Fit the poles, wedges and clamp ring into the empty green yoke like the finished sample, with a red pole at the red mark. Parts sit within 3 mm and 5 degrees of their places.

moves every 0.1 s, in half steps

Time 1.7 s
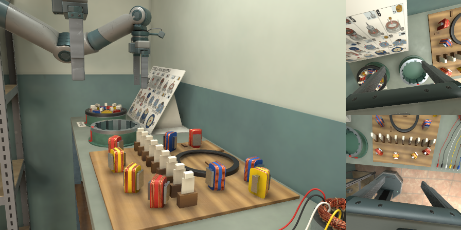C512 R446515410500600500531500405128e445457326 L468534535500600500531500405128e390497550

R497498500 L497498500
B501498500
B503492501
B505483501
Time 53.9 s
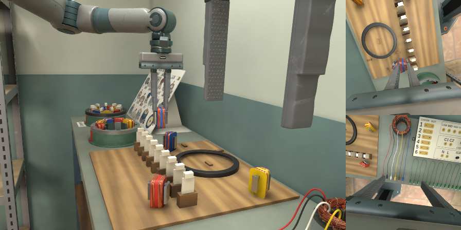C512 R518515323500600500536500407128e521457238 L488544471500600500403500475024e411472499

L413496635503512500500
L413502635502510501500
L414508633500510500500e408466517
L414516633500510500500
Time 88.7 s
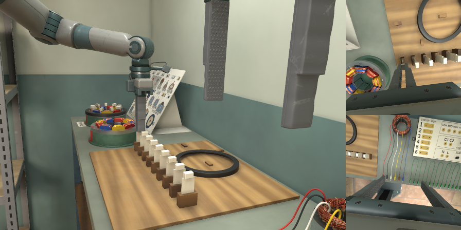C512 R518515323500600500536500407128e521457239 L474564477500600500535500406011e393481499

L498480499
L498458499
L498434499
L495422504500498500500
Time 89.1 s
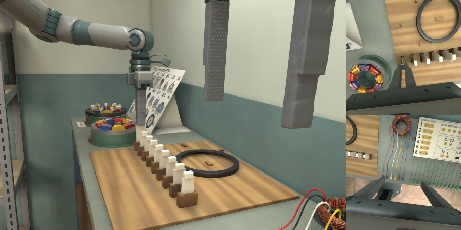C512 R518515323500600500536500407128e521457239 L474557477500600500535500406011e393479500

L478424531500478500500
L459436562500454500500
L440454590499430502500
L432470601499416502500
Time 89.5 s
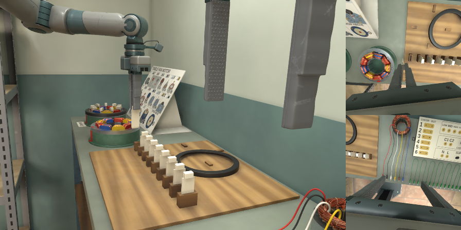C512 R518515323500600500536500407128e521457239 L467547488500600500560500420011e385472502

L432486604500406500500
L433494603500404500500
L436498599501404498500
L433498600500404500500e449464501
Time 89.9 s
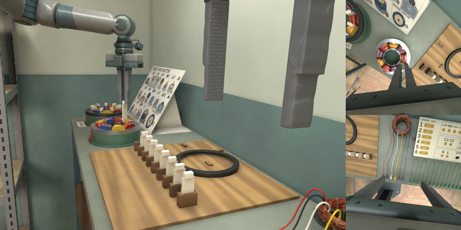C512 R518515323500600500536500407128e521457238 L456546506500600499594500466011e373465503

L432500604503404500500e454464500
L431500606502406501500
L436502595502420501500
L446502580500438500500
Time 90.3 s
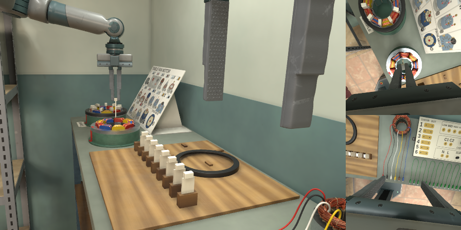C512 R518515323500600500536500407128e521457238 L444547524500600499598500519011e365460503

L466500550501464498500
L484498523503482500500
hold
hold
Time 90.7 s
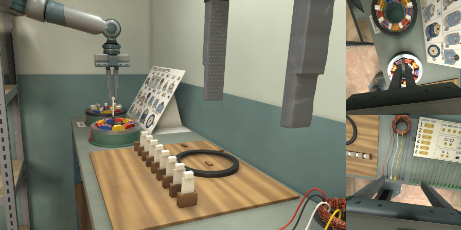C512 R518515323500600500536500407128e521457239 L441547529500600500595500531011e363458503

hold
hold
hold
L498514496498502499500
L500532497
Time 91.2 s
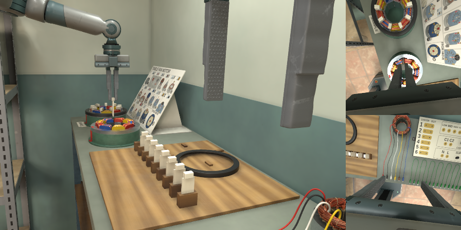C512 R518515323500600500536500407128e521457239 L441548528500600500595500530011e363458503

L500552497
L500562497501500498500
L500566497
L498564496
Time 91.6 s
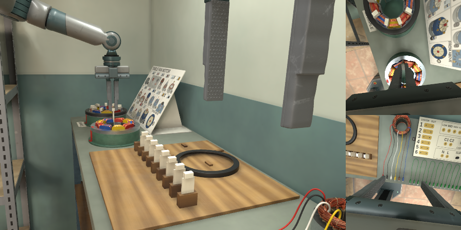C512 R518515323500600500536500407128e521457239 L442559529501600500595499530011e365462503

L500550497
L498534496
L500516497
hold
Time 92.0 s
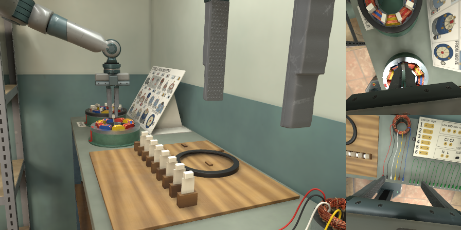C512 R518515323500600500536500407128e521457239 L442565528501600500595499530011e366465503

hold
hold
hold
L498502499500500500514
hold
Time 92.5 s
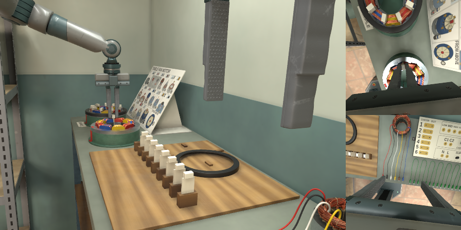C512 R518515323500600500536500407128e521457239 L442565528501600500595499530026e366466503

hold
hold
L498484496
L498464496
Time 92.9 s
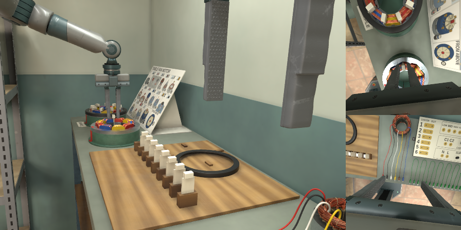C512 R518515323500600500536500407128e521457239 L442565528501600500595499530025e366465503

L510446480500510500500
L529440446500530500500
L551450408500554500505
L568468380500576500500
